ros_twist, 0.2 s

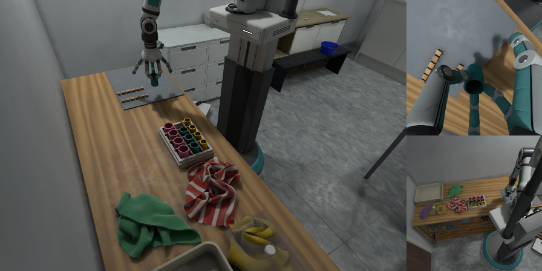R 433 -223 146, 0 0 -100, 53 85 0, 31, tips 0 -23 146, 90 -29 144, 14 20 146, -14 19 146, -99 -32 140. Base. Camera 1054 738 769, -54 -50 -68, -71 70 5

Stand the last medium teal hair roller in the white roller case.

twist: {linear: {x: 0.087, y: 0.279, z: 0.001}, angular: {x: -0.01, y: -0.01, z: 0.30}}
gripper: {position: 0.017}
thumb: {thumb_x: 0.000, thumb_y: 0.000, thumb_z: 0.000}
index: {index_x: 0.000, index_y: 0.000, index_z: 0.000}
middle: {middle_x: 0.000, middle_y: 0.000, middle_z: 0.000}
ring: {ring_x: 0.000, ring_y: 0.000, ring_z: 0.000}
little: {little_x: 0.021, little_y: 0.009, little_z: 0.012}
cmd_vel: {linear: {x: 0.000, y: 0.000}, angular: {z: 0.00}}
